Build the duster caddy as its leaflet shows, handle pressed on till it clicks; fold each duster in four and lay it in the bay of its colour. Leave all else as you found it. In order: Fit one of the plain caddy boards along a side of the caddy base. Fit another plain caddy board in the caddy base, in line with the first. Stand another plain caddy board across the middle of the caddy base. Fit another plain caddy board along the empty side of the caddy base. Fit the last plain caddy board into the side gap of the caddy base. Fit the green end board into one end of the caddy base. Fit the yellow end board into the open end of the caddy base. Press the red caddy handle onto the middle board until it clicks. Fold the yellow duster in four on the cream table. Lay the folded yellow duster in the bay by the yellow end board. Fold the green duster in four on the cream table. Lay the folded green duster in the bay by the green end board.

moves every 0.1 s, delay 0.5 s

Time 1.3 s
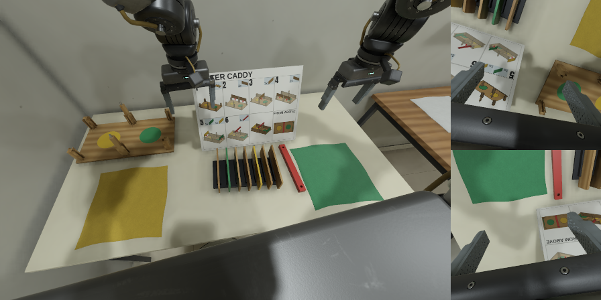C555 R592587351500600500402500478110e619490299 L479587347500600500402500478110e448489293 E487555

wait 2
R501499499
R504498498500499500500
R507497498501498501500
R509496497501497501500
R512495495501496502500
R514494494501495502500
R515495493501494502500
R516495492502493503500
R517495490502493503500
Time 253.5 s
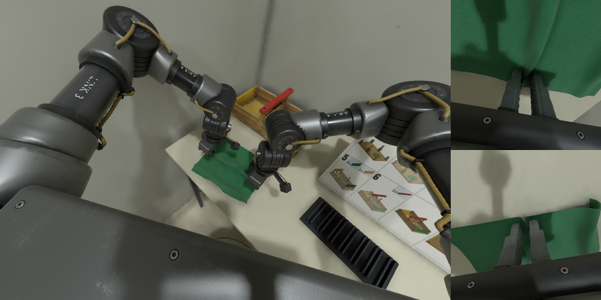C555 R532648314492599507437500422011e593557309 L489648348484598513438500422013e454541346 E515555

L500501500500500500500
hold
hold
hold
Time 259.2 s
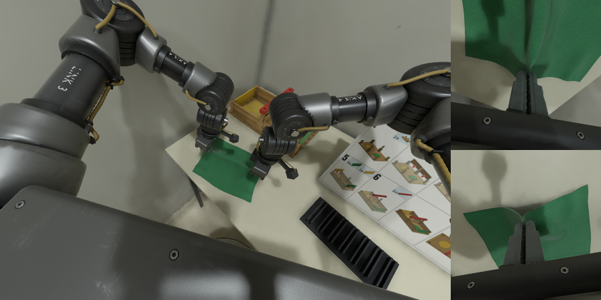C555 R533637319493599509450504413002e595547309 L486637346485598514451505413002e449533345 E515555

R491491526504485499500 L494491498503485500500e505482493
R489496528504485500500 L494496499504485499500e505488495
R488499528504484500500 L494498499504485500500
R487498528504484500500 L494498499504485500500
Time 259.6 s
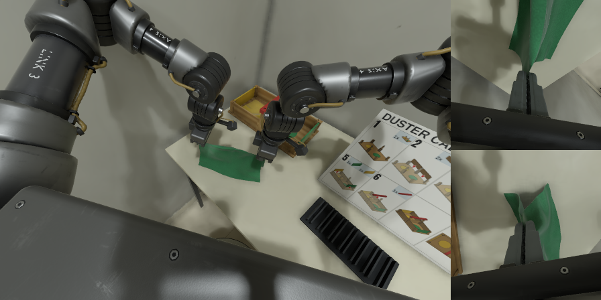C555 R534623327493599512469509405002e595535307 L483623343484597517470511405002e445522342 E515555

R487499528505484500500 L494499499503485500500
R487499528505485501500 L494499499503485500500
R487499528504485501500 L494499499504484501500
R487498527504485501500 L495498499504485501500
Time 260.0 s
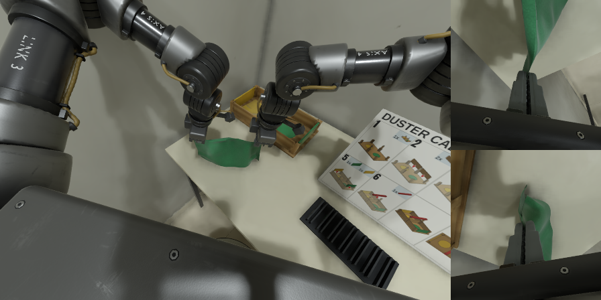C555 R531618340491598516494515401002e590531308 L479618341481596518494517402002e446514340 E515555

R487498527504484502500 L495498499504485501500
R487499527504484502500 L494499498503485502500e510492496
R486499528504484502500 L493499498503484502500e512488494
R487498528504485502500 L494498499503485502500e508492496
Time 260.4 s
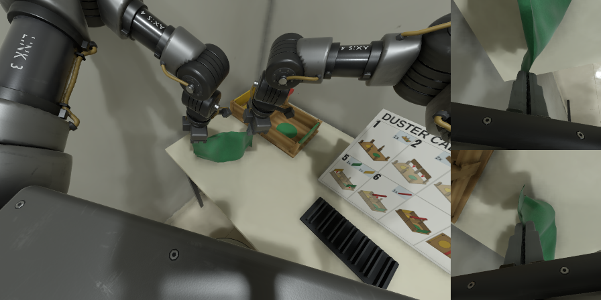C555 R526617351487597519514521403002e586532309 L477617341477596518514521403002e446514340 E515555

R487498527504485502500 L494498498503485502500e504498499
R487498526504485502500 L494498499503485502500e503501500
R488498523503487502500 L495499499503487502500e503500500
R491499517503490502500 L496499499502491501500e503499499
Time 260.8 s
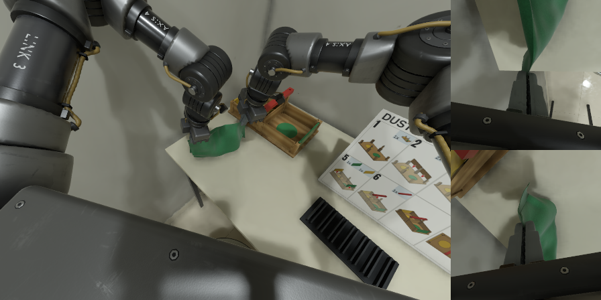C555 R519617364479596520538526412002e577534311 L474617341470594517537528411002e451511338 E515555

R496500509 L498499499501495501500e501499500
hold
R500499500 L500500499
hold
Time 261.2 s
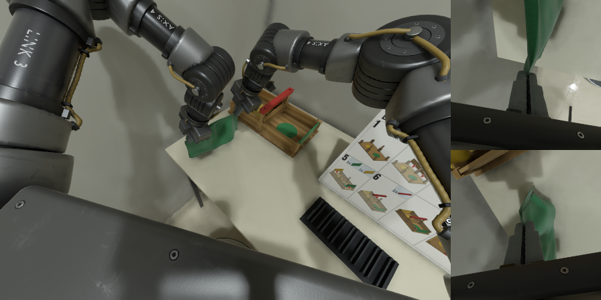C555 R514616376472594519556532424002e566536312 L472616340464592514555533423002e452511338 E515555

hold
hold
hold
hold
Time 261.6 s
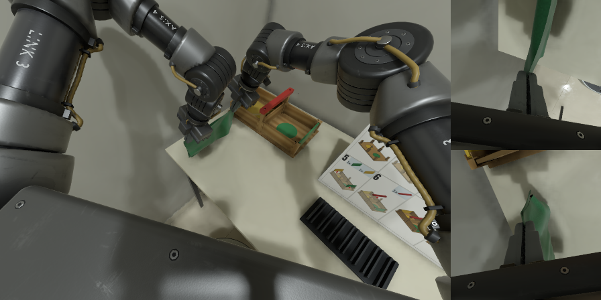C555 R512616379469593519560534428002e564537312 L471616340463592513560534427002e453511338 E515555

L499500500
hold
hold
hold
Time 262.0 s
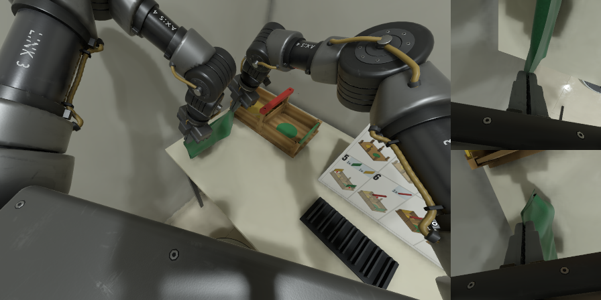C555 R512616379469593519560534428002e564537312 L471616340463592513559534427002e453511338 E515555

hold
hold
hold
hold
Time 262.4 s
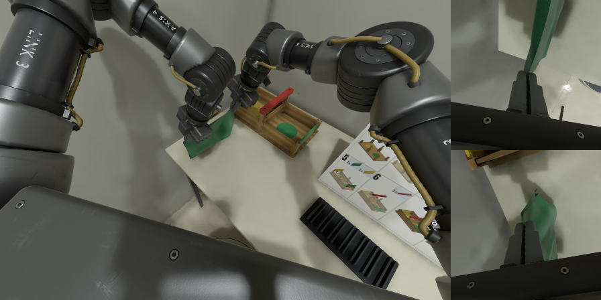C555 R512616379469593519560534428002e564537312 L471616340463592513559534427002e452511338 E515555

hold
hold
hold
hold
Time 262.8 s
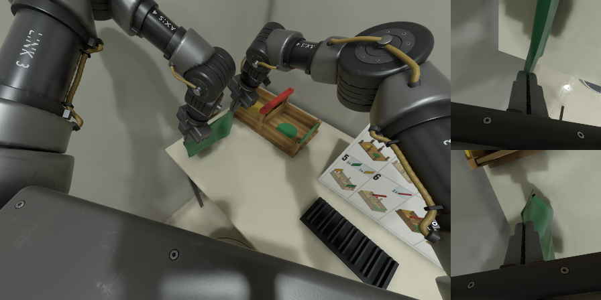C555 R512616379469593519560534428002e564537312 L471616340462592513559534427002e452511338 E515555

hold
hold
hold
hold
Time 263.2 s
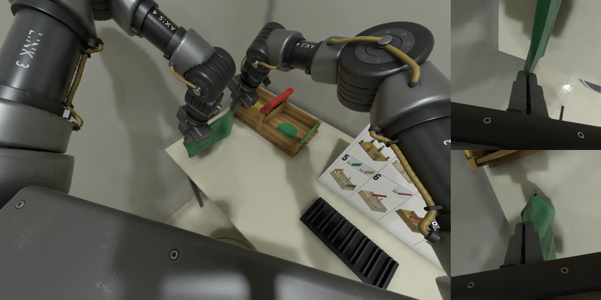C555 R512616379469593519560534428002e564537312 L471616340463592513559534427002e452511338 E515555

hold
hold
hold
hold
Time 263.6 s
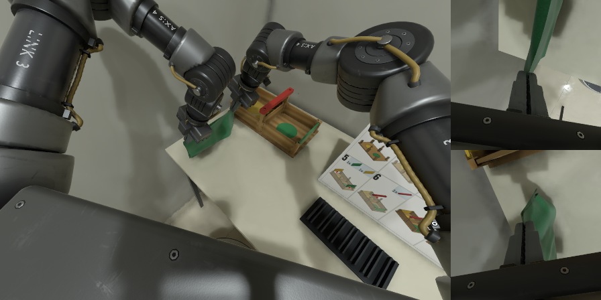C555 R512616379469593519560534428002e564537312 L471616340463592513559534427002e452511338 E515555

hold
hold
R507507493 L507506492
R515512485 L514512485
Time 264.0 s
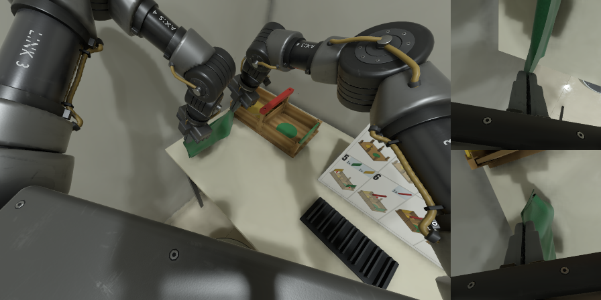C555 R512616379469593519560534428002e564537312 L471616340463592513559534427002e452511338 E515555

R521512479500499500500 L521512479
R525509475 L525509475
R525508473e539496495 L525509473
R524507473 L524509474
